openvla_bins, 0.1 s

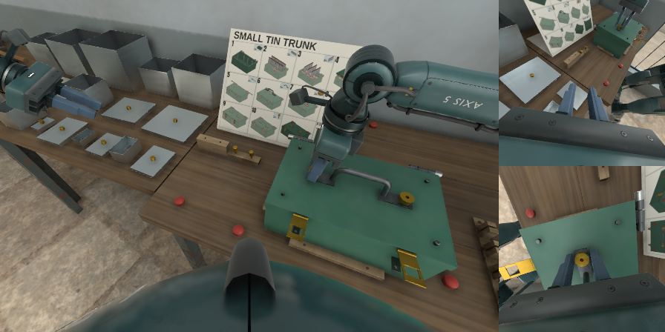R 136 6 467, -13 63 77, 38 -68 62, 31. L -351 -128 500, 82 32 48, 9 74 -66, 24. Base. Head 0 48. Camera 1284, 0 -67 -74

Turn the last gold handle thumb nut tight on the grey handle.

128 128 128 127 109 102 73 128 128 128 128 128 128 55 128 128 128 128 128
